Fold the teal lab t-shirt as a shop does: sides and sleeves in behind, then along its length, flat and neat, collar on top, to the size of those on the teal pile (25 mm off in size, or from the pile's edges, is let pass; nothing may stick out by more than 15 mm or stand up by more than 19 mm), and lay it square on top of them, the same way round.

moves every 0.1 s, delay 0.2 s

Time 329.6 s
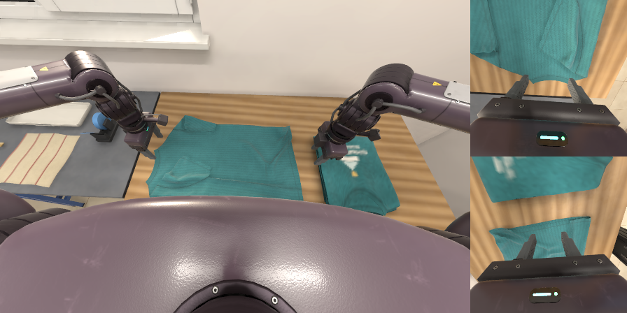C564 R577627313500600500492500400052e628538265 L431627324500600500492500400081e380536276

L500500496500501500496
L501502493500502500490
L501505488500503500500
L501507485500504500483
L501509483500505500500
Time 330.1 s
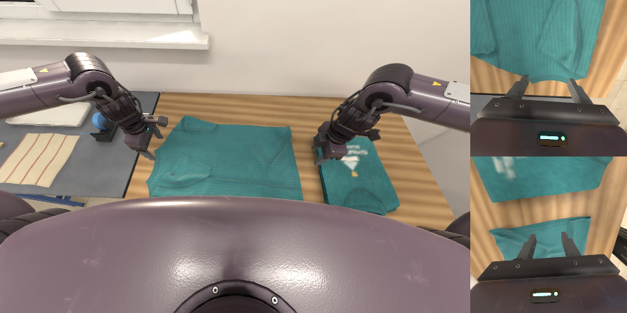C564 R577627313500600499492499400052e628538265 L431627323500600500490500400079e379536275

L502511482500506500491
L502513482500507500500
L502513482500507500491
L501513482500507500500
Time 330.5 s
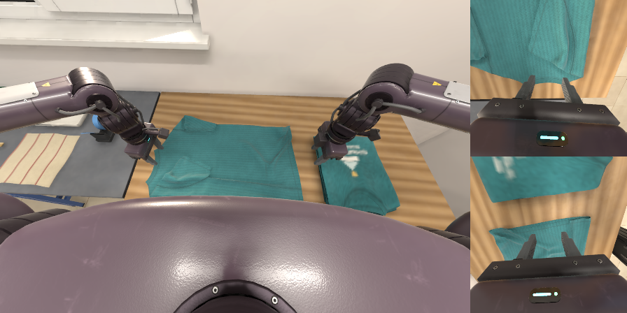C564 R577627313500600499492499400052e628538265 L431631316500600500483500402053e378539272

L501514483500507500490
L502515484500506500500
L501515486500506500491
L501515487500507500500e498509497
